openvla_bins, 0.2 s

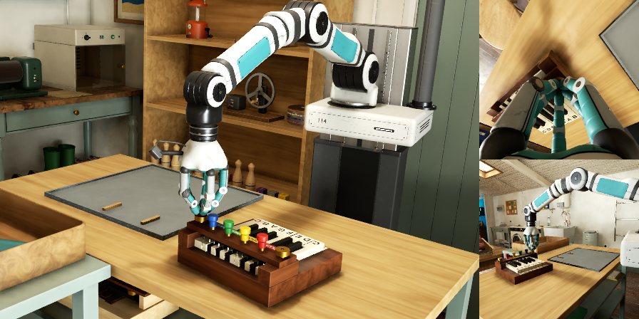R -82 100 1261, -5 96 26, 74 -14 66, 10, tips 0 -13 147, 12 -4 147, 8 10 147, -7 10 147, -12 -4 147. Base. Camera 1358, 5 -96 -26

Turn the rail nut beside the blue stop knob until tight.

128 129 128 128 128 128 15 128 128 128 128 128 128 128 128 128 128 128 128 128 128 128 128 128 128
